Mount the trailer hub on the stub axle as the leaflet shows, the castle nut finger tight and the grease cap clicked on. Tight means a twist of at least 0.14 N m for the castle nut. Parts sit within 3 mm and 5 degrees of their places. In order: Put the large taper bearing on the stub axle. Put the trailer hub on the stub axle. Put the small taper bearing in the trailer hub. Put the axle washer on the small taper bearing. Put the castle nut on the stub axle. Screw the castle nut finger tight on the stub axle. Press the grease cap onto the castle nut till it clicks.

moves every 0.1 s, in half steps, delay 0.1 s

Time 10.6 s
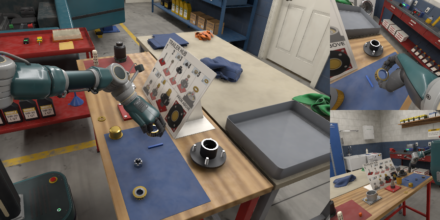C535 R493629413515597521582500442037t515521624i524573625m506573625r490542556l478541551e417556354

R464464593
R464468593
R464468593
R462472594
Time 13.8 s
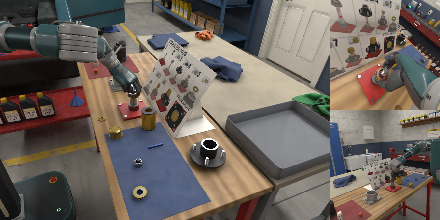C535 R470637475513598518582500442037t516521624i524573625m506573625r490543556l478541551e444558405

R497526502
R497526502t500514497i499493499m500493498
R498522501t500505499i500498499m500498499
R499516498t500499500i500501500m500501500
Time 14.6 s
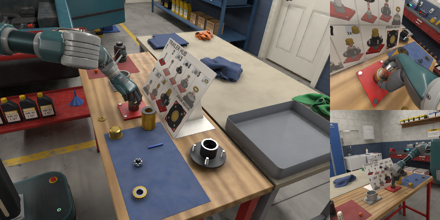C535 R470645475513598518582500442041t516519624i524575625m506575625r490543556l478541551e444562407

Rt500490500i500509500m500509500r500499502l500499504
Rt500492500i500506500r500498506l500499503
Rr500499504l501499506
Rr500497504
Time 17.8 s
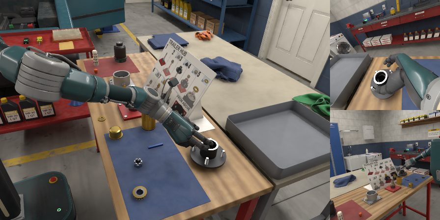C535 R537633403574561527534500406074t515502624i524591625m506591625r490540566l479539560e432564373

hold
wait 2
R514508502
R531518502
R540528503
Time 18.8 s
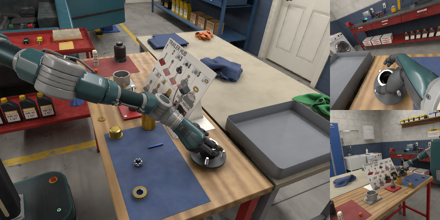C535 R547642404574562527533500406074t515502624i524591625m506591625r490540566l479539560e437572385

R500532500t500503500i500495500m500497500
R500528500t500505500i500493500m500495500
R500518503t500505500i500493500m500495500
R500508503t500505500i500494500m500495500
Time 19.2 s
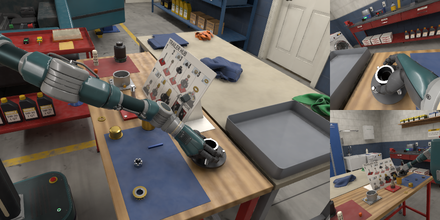C535 R547648404574562526533500406066t515506624i524585625m506587625r490540565l479539560e438576389

Rt500504500i500494500m500495500
Rt500499500i500494500m500495500
Rt500499500i500495500m500495500
Ri500495500m500495500
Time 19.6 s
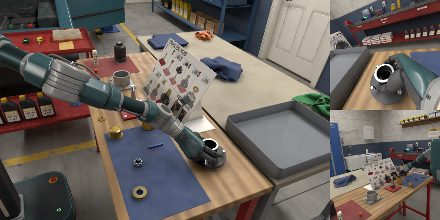C535 R547649404574561526533500406057t515507624i524578625m506581625r490540565l479539560e438576389

Ri500496500m500495500
Ri500496500m500495500
Ri500496500m500495500
Ri500496500m500501500
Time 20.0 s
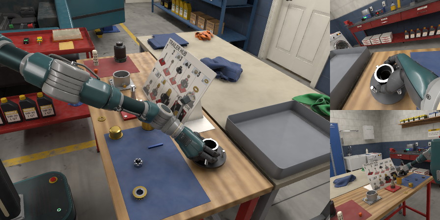C535 R547649404574562526533500406052t515507624i524573625m506576625r490540565l479539560e438576389

R498498504i500496500m500501500
Ri500499500
Rt501514499i499495499m500493498l500500499
Rt502528496i498489497m500486496r500501498l500500497
Rt502538492i498483495m499482494r500500497l501500497
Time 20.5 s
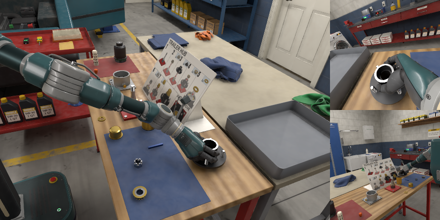C535 R547649404574562526533500406047t516510624i523570625m507575625r490541564l478539558e438576389

Rr500500497
R497498502t502537492i498481495m499480494r500500497l501501498
Rl500500498
Rr500500497l500500498
Rl500500498
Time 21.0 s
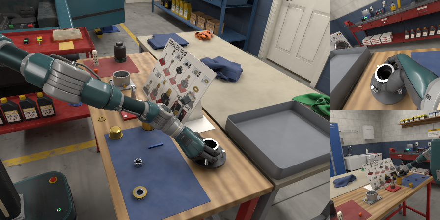C535 R548649404575561526533500406045t515512624i524569625m506574625r490541559l479540554e438576389

R497494502r499501497l500501498
R497488502e504492505
R496484501
R496480501r500501499l500501498
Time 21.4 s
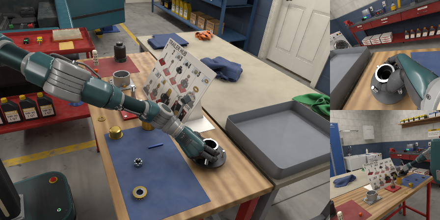C535 R548649404574562526533500406044t513512624i523569625m506574626r490542557l478541552e438575389

R494478499499500498500
R494474499
R494474499
R494476499t506536491
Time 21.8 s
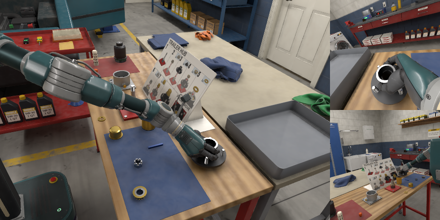C535 R548647404575561526534500406043t513512624i524568625m506574626r490543556l478541551e438573388

R493476498
hold
hold
R494490502500500503500
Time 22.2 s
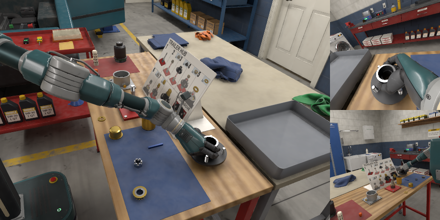C535 R548645404575561526533499406043t514513624i524568625m506574626r490543556l478541551e438572387

R494490502
hold
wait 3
R492490499t506535492
R492488499
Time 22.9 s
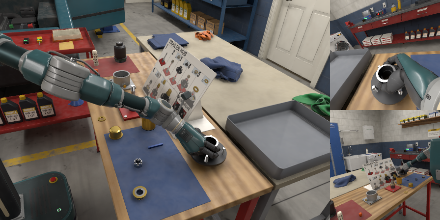C535 R548645404574562526533500406043t514513624i524568625m506574626r490543556l478541551e438572387

hold
hold
hold
R486476501
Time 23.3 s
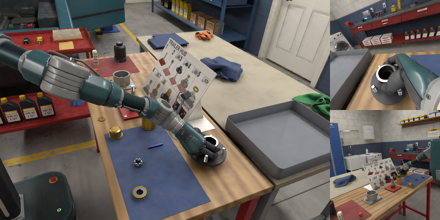C535 R548644404574562526533500406043t515513624i524568625m506573626r490543556l478541551e438572387

R477462499
R470444497
R462434498500502503500
R449422505
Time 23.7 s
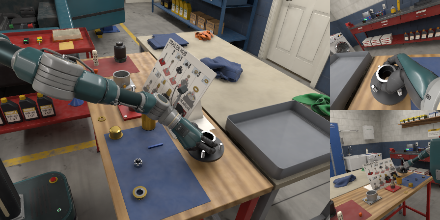C535 R543636403574562525532499405043t515513624i524568625m506573626r490543556l478541551e435566378

R439416515498502501500
R430418526498502501500
R424426538
R421438548500502503500
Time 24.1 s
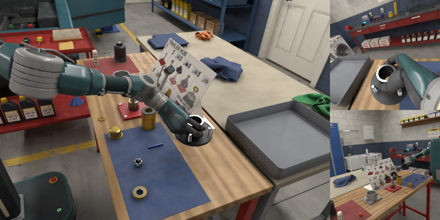C535 R529620407575562523531499405043t515513624i524568625m506573626r490543555l478541551e429559368

R421446555e495482489
R422454562498502501500e502486503
R421460568e508494511
R421466572e514496519
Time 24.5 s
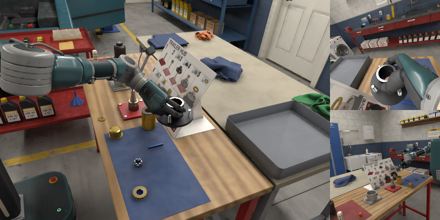C535 R513612419575563521529498404043t516513624i524568625m506573626r490543555l478541551e429557367

R423472574500502503500e521496532
R425478577e527496544
R427484580498502501500t503535491e532498551
R430486583
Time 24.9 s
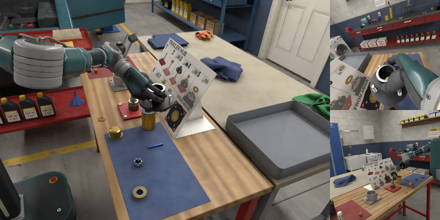C535 R497608435575563519527497404042t516513624i524568625m506573626r490543555l478541551e434556375

R431490585500502503500
R433492588
R437496590500502503500
R442498590
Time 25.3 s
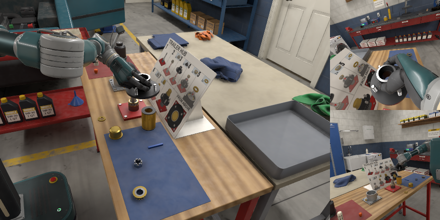C535 R484608453575564518525497403042t516513624i524568625m506573626r490543555l478541551e441558391

R448500588498502501500
R458500578498502501500
R468498568
R477498549500502503500e494390604
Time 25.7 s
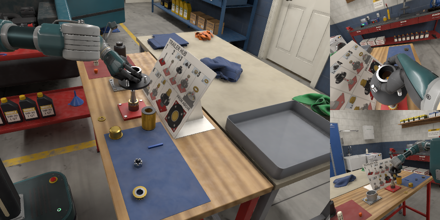C535 R475610470575564516524496403042t516513624i524567625m506573626r490543555l478541551e445555412

R483496535e491404583
R490484520e493466538
R488494511e498498514
R494492505t502536491i498484495
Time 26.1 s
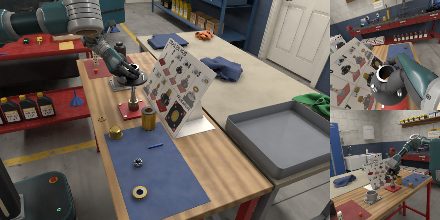C535 R474610475575564515523496403042t516513624i524567625m506572626r490543555l478541551e444542424

hold
hold
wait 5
R496492501
hold
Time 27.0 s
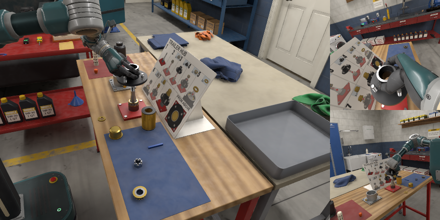C535 R474610476575565516523497403042t516513624i524567625m506572626r490543555l478541551e444542424

hold
hold
R494502502497498502500
R494512502494496502500
R494522502494494502500
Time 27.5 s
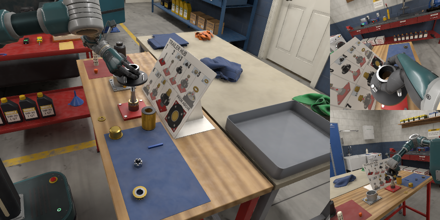C535 R474612476574565515524495403042t516513624i524567625m506572626r490543555l478541551e444544425

R496526501496496501500
R493538500
R493544500
R496546501
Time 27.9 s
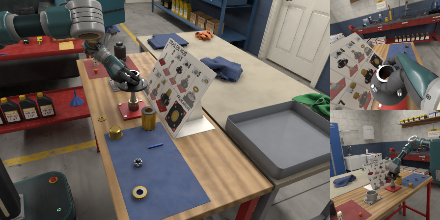C535 R473621476574566515527492404042t516513624i524567625m506572626r490543555l478541551e444549428

R496542501
R494534499
R493526500
R494520499
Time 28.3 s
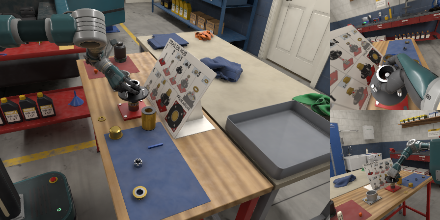C535 R474631476574565515526492404042t516513624i524567625m506572626r490543555l478541551e444556431

R494518499
R494514499
R496520501500500500500t501527494i498488496m500487495
R497514502t500509499i499496499m500495499
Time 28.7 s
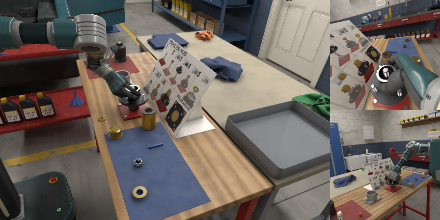C535 R474637476574565515526492404042t516513624i524567625m506572626r490543555l478541551e444560432

R496506501t500499500i500501500m500501500
R493502500t500499500i500501500m500501500
R492502499t500499500i500501500m500502500
R492502499t500499500i500502500m500502500
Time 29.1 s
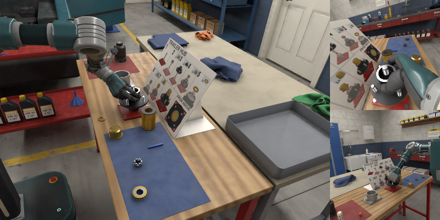C535 R474638476574565515526493404047t516510624i524570625m506575626r490543556l478541551e444560432

R492502499t499496500i500506500m500506500r500500501l500499501
R492502499t499492499i500517499m500510499r500500503l501497503
Rt499491500i499520499m500512499r500499503l501499505
Rt499496500i500512499r500498506l501499504
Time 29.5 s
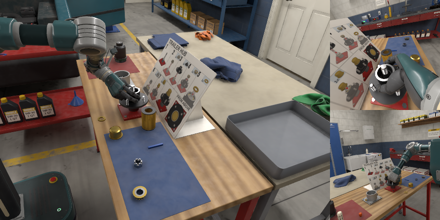C535 R473639476574565515527493404064t515504624i524583625m506583626r490542558l478539553e444560432

R497498500t500502500i500503500r500498505
Rm500501500r500500504l500500503
Rr500500502
Ri500499500r500500503l500500503
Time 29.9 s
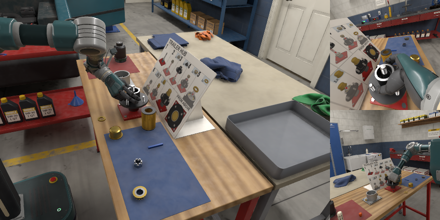C535 R472639476574566515527493404070t515504624i524590625m506589625r490541564l478539558e444560432

Rr500500503
R497496500r500500503
R493478498
R486456495t500505500i500496500m500497500
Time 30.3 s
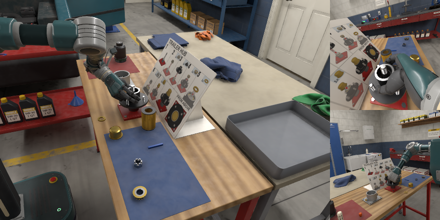C535 R472637476574565515526492404070t515504624i524589625m506589625r490540567l478539560e444559432

R471436487500498500500t500506500i500494500m500495500r500500499
R456424473500498503500m500495500r500500499
R458424446497498510500t500510501i500497501m500498500r500500498
R472434421496498518500t500501500i500500501m500499500r499500500
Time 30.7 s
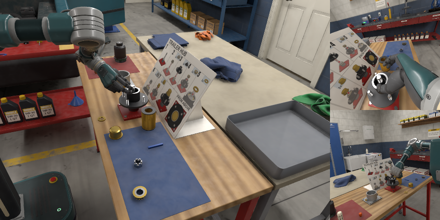C535 R465622469572568516528493404058t515511624i524583625m506584625r490540566l478539560e445549422

R486448403495498521500
R493462396497496522500
R499478394495496524500e467468366
R507490394494498522500r501500500e456482369
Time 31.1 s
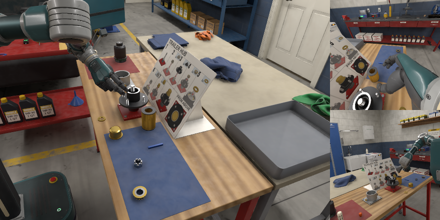C535 R464614446559580515532495405059t515510624i524584626m506584625r489540566l478539560e440540395

R512502395494498522500
R516512397494496522500e437536366
R522520397494496522500e428562371
R525528398494498522500e424570389
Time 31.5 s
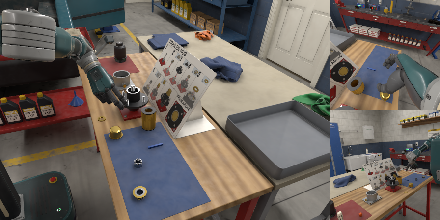C535 R468617423544589513535496406059t515510624i524584626m506584625r490540566l478539560e427546366

R527532398493498520500e426558413
R528536403493496520500
R530540406493496520500
R532542408494496519500
